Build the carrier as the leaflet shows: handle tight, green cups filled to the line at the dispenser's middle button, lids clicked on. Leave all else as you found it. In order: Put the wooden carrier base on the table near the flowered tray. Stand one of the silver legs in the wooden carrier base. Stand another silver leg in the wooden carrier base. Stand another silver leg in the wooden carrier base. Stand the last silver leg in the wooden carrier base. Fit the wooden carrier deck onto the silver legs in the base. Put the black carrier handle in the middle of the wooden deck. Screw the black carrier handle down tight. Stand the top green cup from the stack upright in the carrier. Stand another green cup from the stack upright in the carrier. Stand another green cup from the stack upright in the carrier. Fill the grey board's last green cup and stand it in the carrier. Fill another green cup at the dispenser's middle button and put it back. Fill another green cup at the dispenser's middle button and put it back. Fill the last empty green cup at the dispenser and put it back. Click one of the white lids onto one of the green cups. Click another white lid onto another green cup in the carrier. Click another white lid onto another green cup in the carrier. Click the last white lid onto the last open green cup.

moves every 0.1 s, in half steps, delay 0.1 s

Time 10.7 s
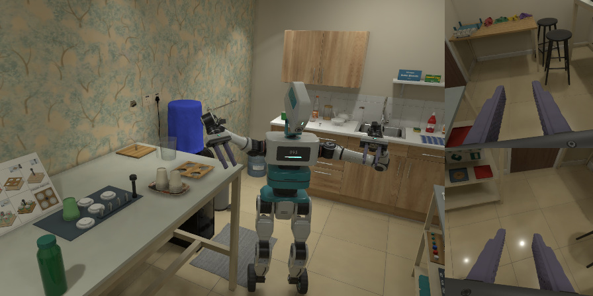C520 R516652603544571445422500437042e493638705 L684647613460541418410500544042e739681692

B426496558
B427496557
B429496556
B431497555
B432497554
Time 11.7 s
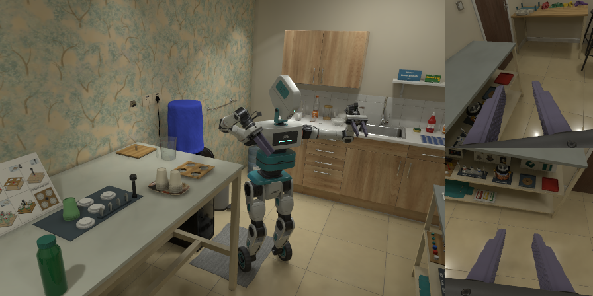C520 R569652650563571468454500411042e508638734 L719647727496541409400500504042e738681823

B446498542
B450498540
R498502498 B453499537
B456499534
L500502498 B460499532
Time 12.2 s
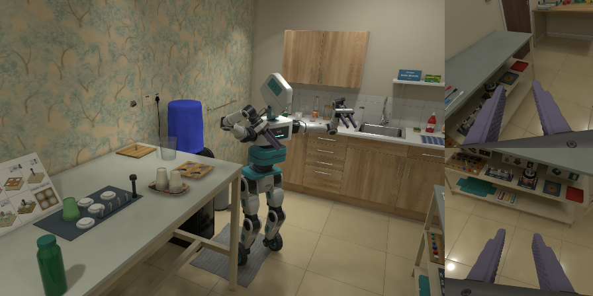C520 R583652672567571478468500405042e510638747 L719647771511541409401500489042e723681871

L498500498 B463499529
B467499526
B471499523
R498500500 B475500520
B479500516
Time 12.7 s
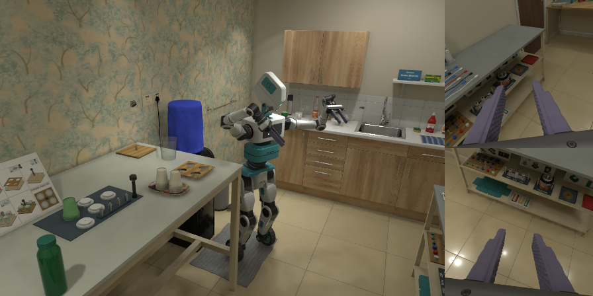C520 R591652688569571485478500402042e510638755 L716647800520541411402500478042e709681901

L500502498 B484500513
B488500510
L501502496 B492500506
B496500503
B500500498
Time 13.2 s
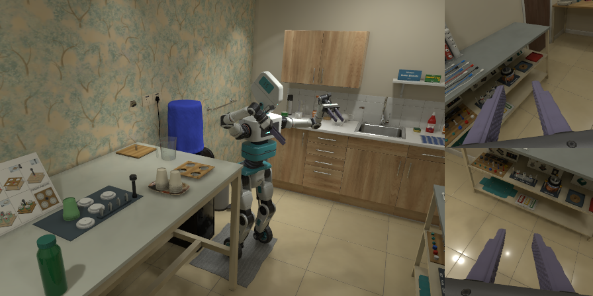C520 R593652694569571487482500402042e510638759 L714647811523541412403500475042e702681914

R500502498 B503500489
B505500479
R496500497 B508500469
R496500499 L498498498 B511499460
B513499452
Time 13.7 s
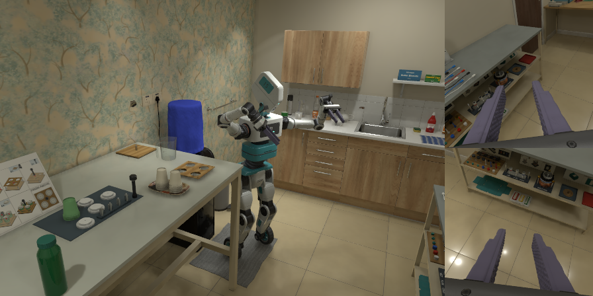C520 R581652691568571482475500403042e505638761 L711647799517541410402500482042e705681905

R498502498 L499502496 B515499444
B516499437
B518499431
R498500500 B519499427
L498500498 B520499424
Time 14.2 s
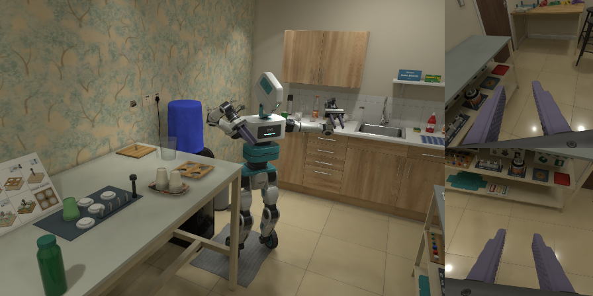C520 R544652686562571467453500412042e486638771 L695647760495541409400500505042e714681867

B521499422
B522498420
B521498420
B520498422
L500498502 B520499426
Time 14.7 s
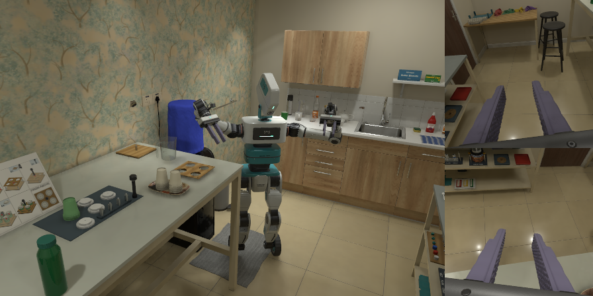C520 R496652692550571450429500430042e467638791 L662647718468541415406500535042e712681815

B519499430
B517499434
B516499440
B514499448
R502500500 L502500500 B512500456
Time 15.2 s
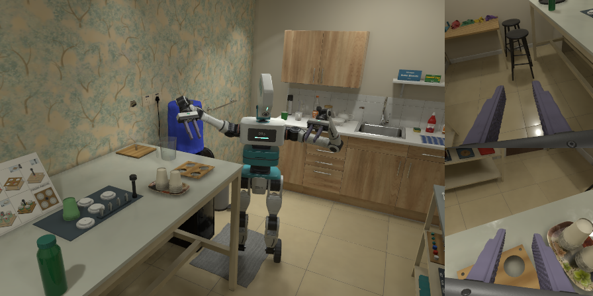C520 R459652709536571439414500450042e455638813 L626647692448541425418500557042e698681771

R502500498500500500500 L504500501 B509500465
B507500474
R502500500 B504500484
R504500499 L504500503
hold
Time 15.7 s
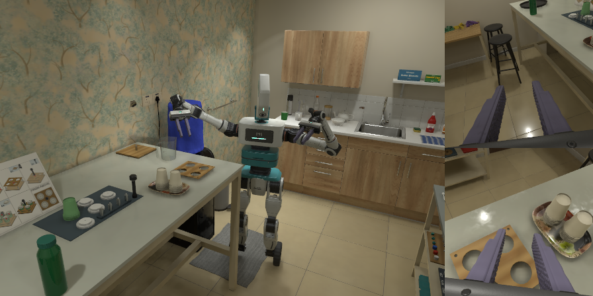C520 R445652718529571435409500459042e451638823 L610647684441541431424500565042e688681753

hold
hold
hold
hold
hold
R466506510502516500500
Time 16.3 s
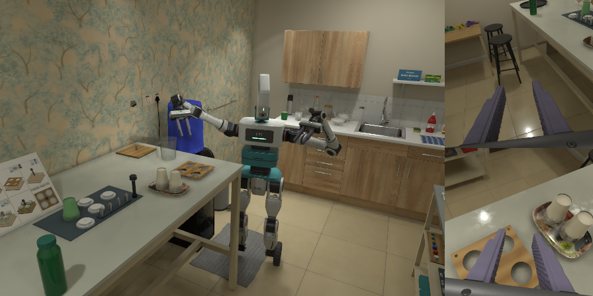C520 R446652718529571436409500459042e452638823 L611647685441541431424500565042e689681754

R429512522502532498500
R403514533503542496500
R391518539505548497500e484520534
R390518545504550499500e480528531
R393518552504548499500
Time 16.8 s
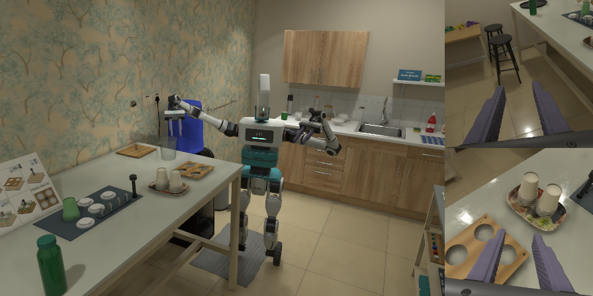C520 R427655724511572432401503487042e449641830 L611647685441541431424500565042e689681753

R397518561504546499500
R400518567504544499500e488524532
R406518572504540499500e487528526
R409518577505538497500e489528525
R412516580504538499500
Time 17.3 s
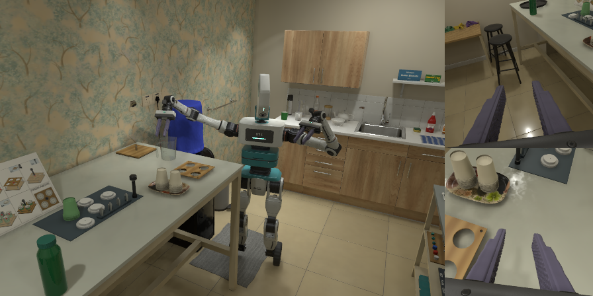C520 R399660742484575435404504529042e445649839 L611647685441541431424500565042e689681753

R414518582504538499500
R416520582504538499500
R416522582506538499500
R420528583506538499500
R423534586505540497500
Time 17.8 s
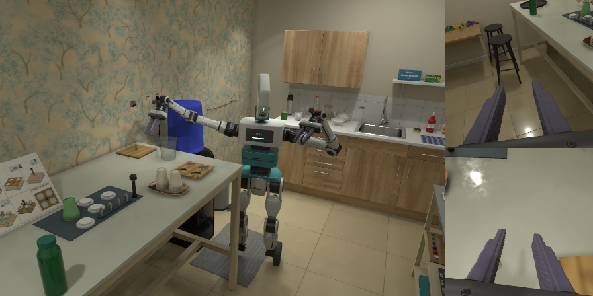C520 R376665764464577448421504561042e443654845 L611647685441541431424500565042e689681753

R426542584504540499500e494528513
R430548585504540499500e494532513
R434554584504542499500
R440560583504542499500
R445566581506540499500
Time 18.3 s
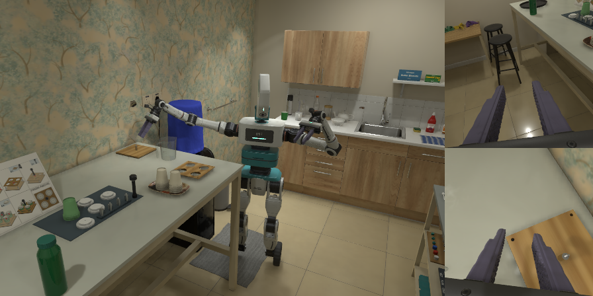C520 R356677788450580467449503586042e442661849 L611647685441541431424500565042e689681754

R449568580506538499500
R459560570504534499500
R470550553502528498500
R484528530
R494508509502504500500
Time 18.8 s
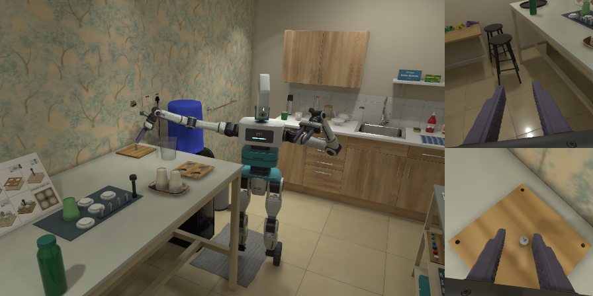C520 R344694807444582488480501598042e441667852 L611647685441541431424500565042e689681753

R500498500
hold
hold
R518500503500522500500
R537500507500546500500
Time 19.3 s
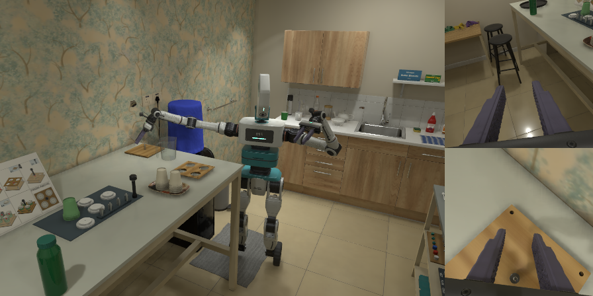C520 R343695809444582490482500598042e441668852 L611647685441541431424500565042e689681753

R545500508500556500500
R547500511500558500500
R547500509500556500500
R543500508500550498500
R528500505500530498500
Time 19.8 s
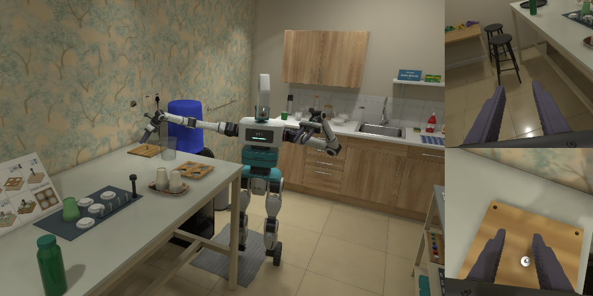C520 R355695811445581517530500595042e441667850 L611647685441541431424500565042e689681753

hold
hold
hold
R508500501500514500500
R518498503500530500500
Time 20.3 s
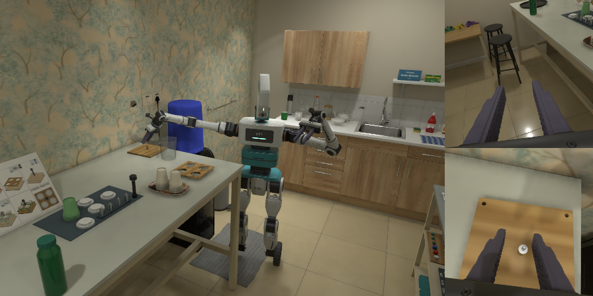C520 R358695811448582525543500590042e441665847 L611647685441541431424500565042e689681753

R522498502500534498500e504470466
R520498502500530498500
R512498502500520500500
hold
hold
